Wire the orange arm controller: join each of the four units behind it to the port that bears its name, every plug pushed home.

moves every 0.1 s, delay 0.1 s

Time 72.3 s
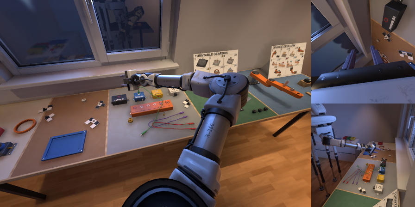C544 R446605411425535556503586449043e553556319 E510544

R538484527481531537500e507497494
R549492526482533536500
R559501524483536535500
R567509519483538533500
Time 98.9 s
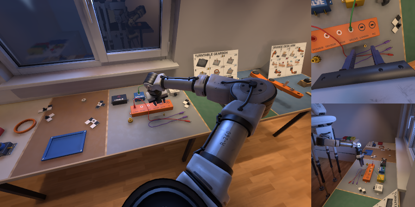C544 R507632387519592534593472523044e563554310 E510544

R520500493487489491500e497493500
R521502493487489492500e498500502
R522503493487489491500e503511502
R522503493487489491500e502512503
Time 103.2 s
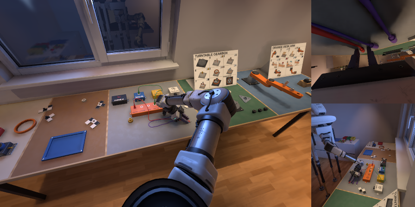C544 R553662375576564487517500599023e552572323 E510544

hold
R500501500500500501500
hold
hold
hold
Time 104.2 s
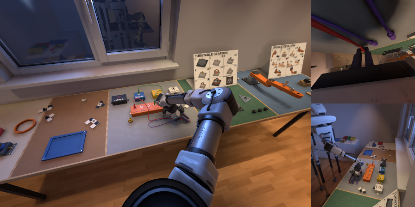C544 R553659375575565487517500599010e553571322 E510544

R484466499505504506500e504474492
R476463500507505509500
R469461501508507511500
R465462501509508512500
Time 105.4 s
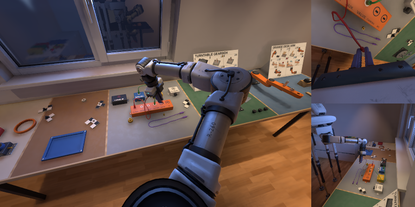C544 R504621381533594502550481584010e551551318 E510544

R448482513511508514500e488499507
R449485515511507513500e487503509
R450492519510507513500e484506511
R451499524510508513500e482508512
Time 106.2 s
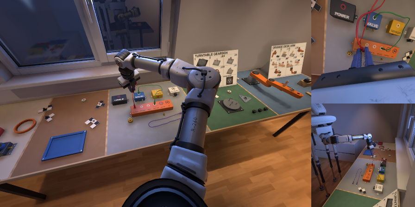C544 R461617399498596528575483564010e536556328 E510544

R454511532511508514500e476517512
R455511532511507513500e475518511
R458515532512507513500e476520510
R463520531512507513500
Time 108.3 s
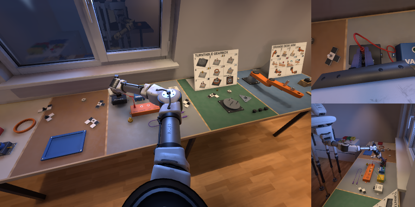C544 R428647425473577558591500542010e515583337 E510544

R500508500
R500511500
R500511500e497501500
R500511500
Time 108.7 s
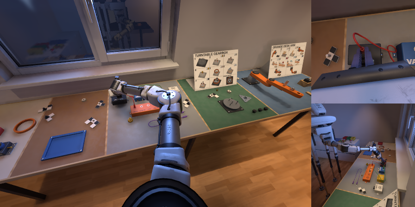C544 R428649425473576559591500542010e515585337 E510544

R500509500
hold
hold
R500504500
R500501500
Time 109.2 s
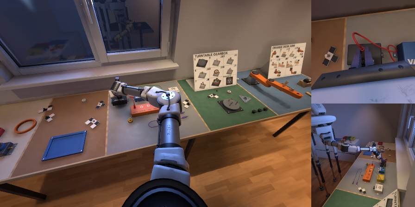C544 R428651425473576559591500542010e514586337 E510544

R500499500
R500498499
R500497499
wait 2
R500500499500500500520
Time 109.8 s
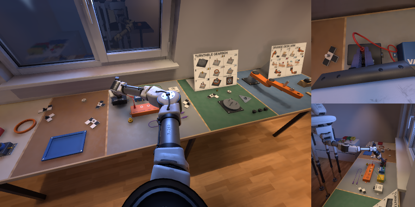C544 R428650425473577558591500542010e514585336 E510544

R500502499
hold
hold
hold
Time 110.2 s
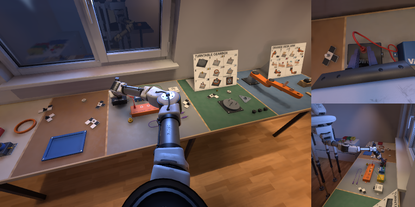C544 R428651424473577559591500542030e514586337 E510544

hold
R501496497500500500513
R503491493
R507483488500500499500
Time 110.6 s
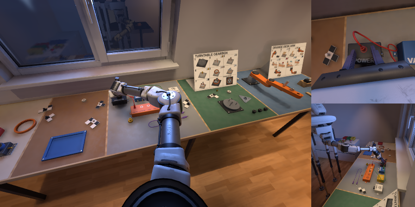C544 R428650423473577558591500542043e515586336 E510544

R509476483499498498500
R512471479497495495500
R516469478496493492500e518469495
R518468478495490490500e514466495
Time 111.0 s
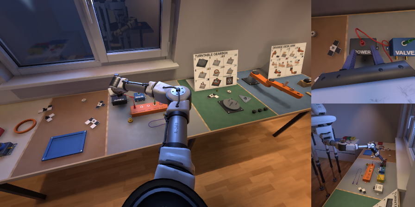C544 R433639416475579556589496546043e522579335 E510544

R520468478494488488500
R524471479494488487500
R528476480493488487500
R534485481493488487500e516481491
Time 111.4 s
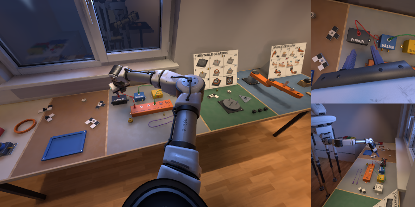C544 R443626407481587546578485561043e530566332 E510544

R539492483494488487500e519483489
R543497484494488486500e520487489
R545498485493487486500e520491489
R545499485493488487500e520491488
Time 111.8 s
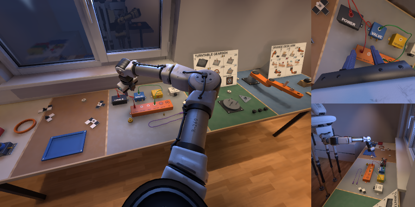C544 R460622400492593536562477575043e538559328 E510544

R545499484493488487500e519489487
R546498485494488487500e518488486
R546499485494488487500e517489486
R546500486494488487500e515490487
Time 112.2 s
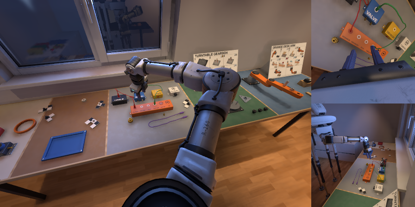C544 R480621393504596527542474587043e547554322 E510544

R545501488494488487500e517500489
R545504492494488487500e517509492
R545509495494488487500
R545513499494488486500
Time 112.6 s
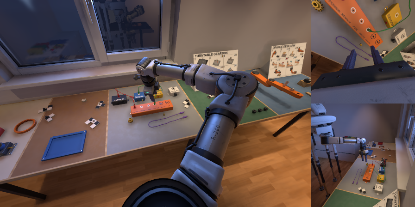C544 R500623389519596521520475595043e555554317 E510544

R544514501494488486500
R544514502494489487500e505499495
R544515502494489487500e505498495
R544515502494488487500e505500496
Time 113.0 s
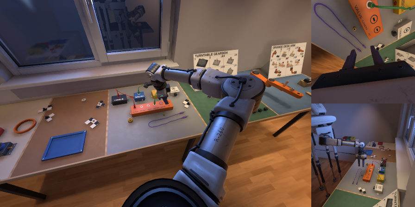C544 R519629389534592517498482598043e558554314 E510544

R543516503495488487500e505503497
R541519505495488487500e503505499
R538521507495489488500e501507502
R530523507495491490500e500511504
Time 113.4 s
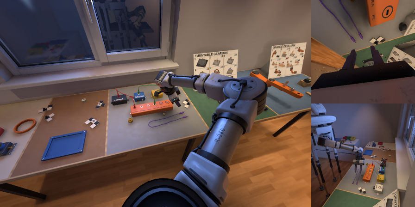C544 R538637391549586517478493597043e560555313 E510544

R522524506497493492500e498512506
R512522504498495495500
R505517502
R502510500
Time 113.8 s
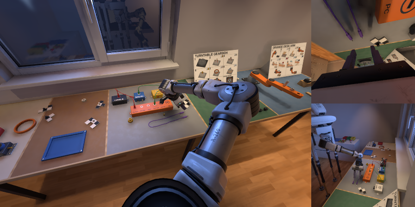C544 R546647394555581518469500595043e560560315 E510544

R500505499
hold
hold
hold
R500505500500499500481
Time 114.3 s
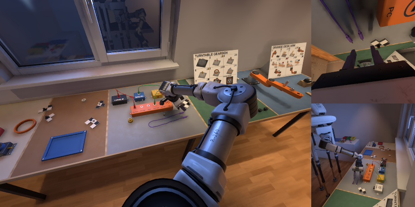C544 R546649394555581518469500595043e560562315 E510544

R500511500500498499500
R499518500500498500500
R498522501500498500500
R498522501500498500500e497512505
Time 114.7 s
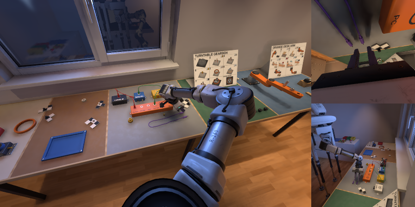C544 R546654394555581520466500594024e560565316 E510544

R499519500e497508504
R500514500
R500510500
R500506500
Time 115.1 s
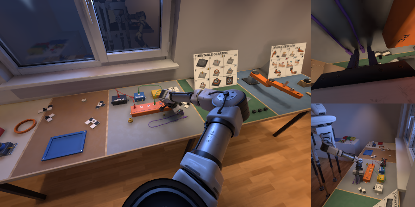C544 R545662394555581520465500594024e559569318 E510544

R500504500
R500504500500499500500
hold
hold
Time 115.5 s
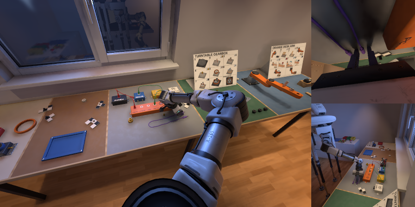C544 R545663394555581521464500593025e559570318 E510544

R500502499500500501475
R500501499
hold
hold
hold
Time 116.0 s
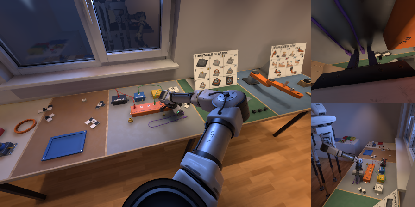C544 R545662394555581521464500593024e560570317 E510544

R500501501500500500500
hold
hold
R500496501
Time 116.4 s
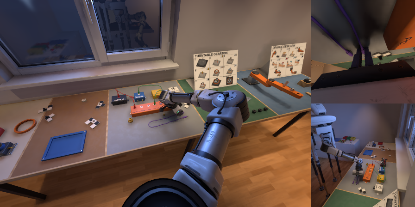C544 R545663394555581521464500593010e559570317 E510544

R500491500
R501482498500501501500
R501476495501502504500
R500474490502504508500e513480484
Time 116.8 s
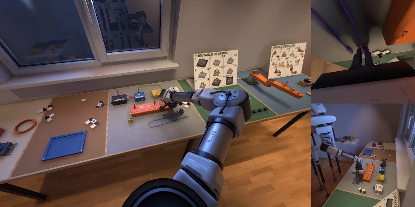C544 R545659393555581521465500594010e560568316 E510544

R501476484502506511500e518481478
R499477481502507514500
R496479480502508516500
R489482482502509516500
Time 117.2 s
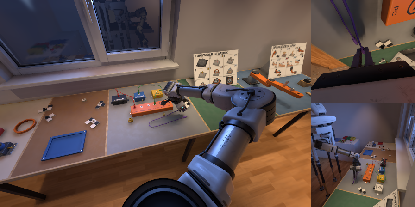C544 R545647387543588520473492596010e568560307 E510544

R482484485503509516500
R474486488503508517500
R470487490503508517500e509502488
R468488491503509517500e507502490
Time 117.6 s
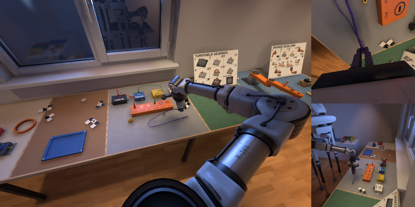C544 R538640380522596519489483598010e576559298 E510544

R467488491503509517500e508505490
R467488491503508517500e508507490
R468487492502508516500
R468488494502508517500
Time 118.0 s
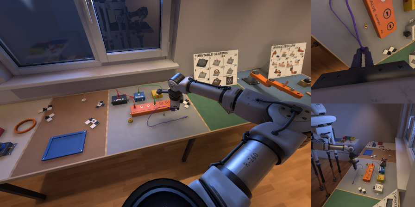C544 R524635376501598522506478597010e579561293 E510544

R468491498503508517500
R468495505503508517500
R468498512503508516500e500519506
R468501517503509516500e499518507
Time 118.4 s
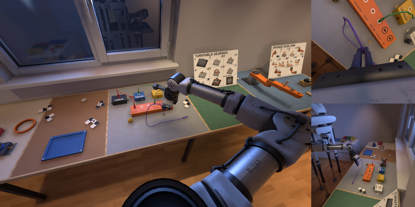C544 R510630375480594527524478595010e581567292 E510544

R469502519504509517500e496521510
R470502519504508517500e496524509
R470501519503508516500
R470502519503509516500
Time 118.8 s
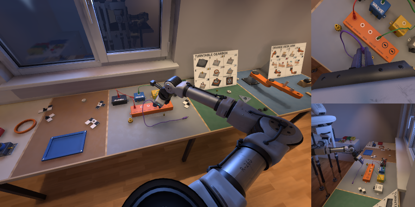C544 R496631383461585535541482590010e580576295 E510544

R470501520504509517500
R471502520504508517500e492526509
R473503521503508516500e491524509
R476507520503508515500e490527508
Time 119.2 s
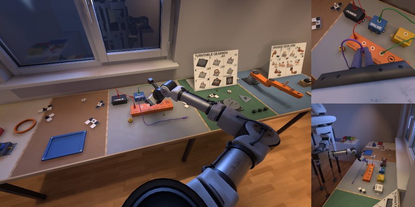C544 R483631392447572544556491583010e577587300 E510544

R481512519503507513500e491528505
R488518513502504508500
R494522507501502504500
R497521503501501502500
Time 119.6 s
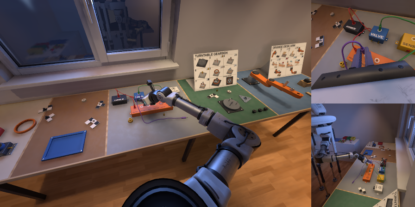C544 R475637399439560551564499577010e573598303 E510544

R499516501
R501509500
R501505500
hold
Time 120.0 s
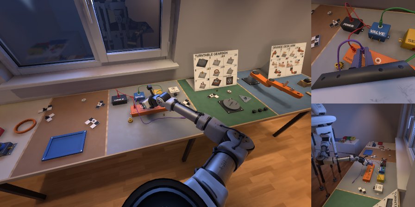C544 R474644400438559552565500576010e571604302 E510544

hold
hold
R500502500
R500505500
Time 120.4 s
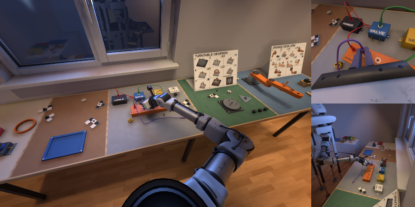C544 R474644400438559552565500576010e571604302 E510544

R499508500e499501501
R500509501
R500508501
R500509500
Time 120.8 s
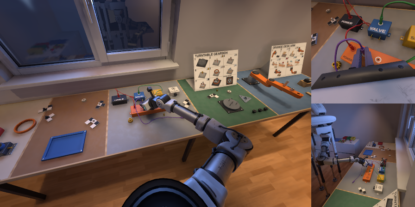C544 R474647400438559552565500576010e571605302 E510544

R500511500
R500512500
R500512500
R500513500
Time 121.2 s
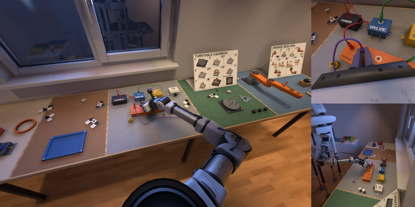C544 R474650400438558553565500576010e571607302 E510544

hold
hold
R500506500
R500502500
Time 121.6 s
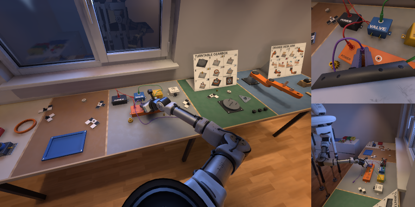C544 R474650401438557553565500576010e570608302 E510544

R499500500
R499498500
hold
hold
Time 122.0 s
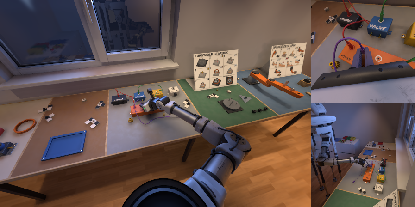C544 R474650400439559552565500576010e570607302 E510544

R500500500500500501520
R500502500
hold
hold
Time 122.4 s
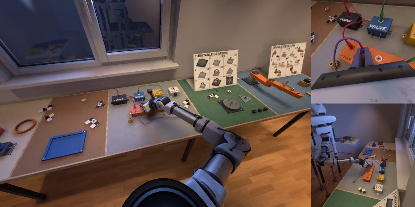C544 R474650400438558552565500576010e570607302 E510544

hold
hold
hold
R503497497500500500514
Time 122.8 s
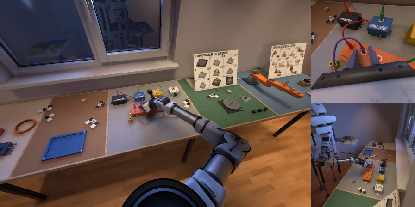C544 R474651400438559552565500576030e570608302 E510544

R507494493e508492494
R513489489500500499500e512488490
R518485486499499497500
R520485485497498493500
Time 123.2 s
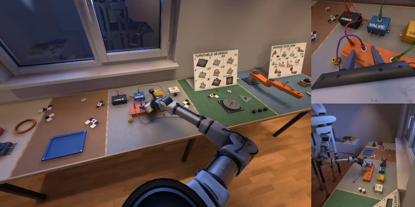C544 R478647397439559552565500576044e573605299 E510544

R521488486496497490500
R521490487495496487500
R521491489493495485500
R520491489493494484500
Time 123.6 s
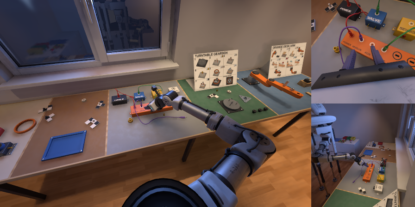C544 R487642391447572545560494580044e578595296 E510544

R520492490493494483500
R520493490493494483500
R521493490493494483500e495465507
R523494492493495483500e494466506
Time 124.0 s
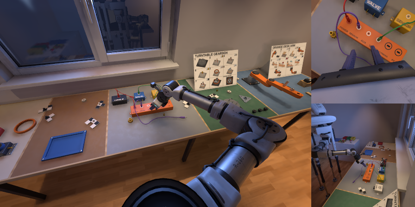C544 R496639386464587533551488585044e578581299 E510544

R524496494493495484500e492472507
R525499496493494484500
R526500498494494483500
R526501498494495483500
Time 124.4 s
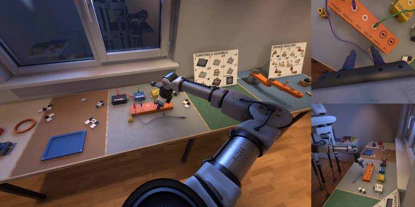C544 R507637384484596522540486591044e575568302 E510544

R527501498493495483500
R527500499493495484500e487484511
R527500499493495483500e487483510
R526500499494494483500e487486510
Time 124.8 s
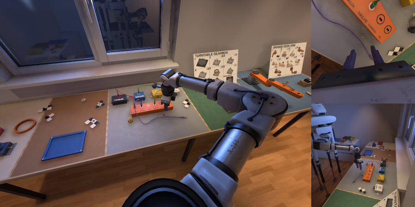C544 R519637383507599512529486595044e570562306 E510544

R526500499494494483500e487488509
R527500499494495483500
R526501499493495484500
R526503500493495484500
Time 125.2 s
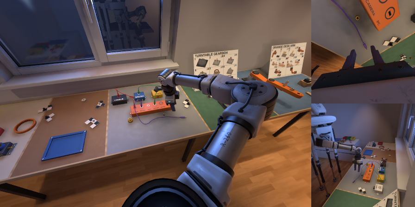C544 R530638383531595505517489598044e564556310 E510544

R524506500494495483500
R523508500494494483500e485498512
R522509501494494484500
R518511501495496487500
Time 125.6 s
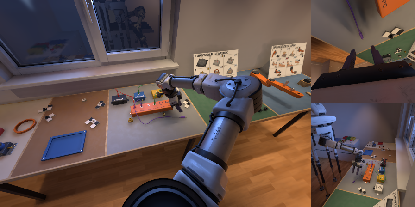C544 R541640383553585500507496600044e559555314 E510544

R513515500496497490500
R508516500497498494500
R504514501499499497500
R501509500
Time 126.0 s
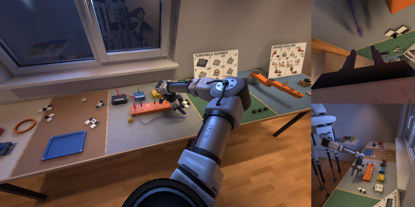C544 R546646383564577498503500600044e555559318 E510544

R500505500
R500502500
hold
hold
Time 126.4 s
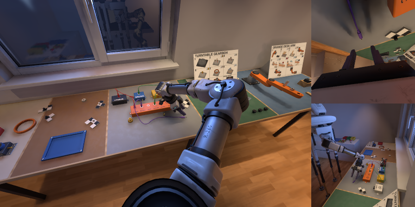C544 R546648383564577498503500600044e555561319 E510544

R500505500500500500481
R500511500500499500500
R500518500e498507503
R500522500500498500500
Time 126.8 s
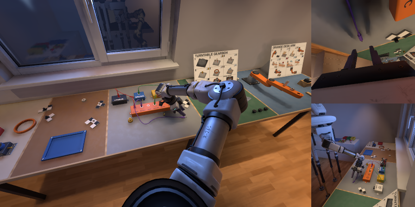C544 R546652383564577499502500600030e555562319 E510544

R500522500
R500519500
R500514500
R500510500
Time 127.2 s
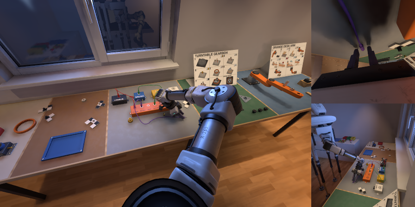C544 R546661383564577499500500600025e554567321 E510544

R499506499
R500503500
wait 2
R500502500500500501475
R500501500
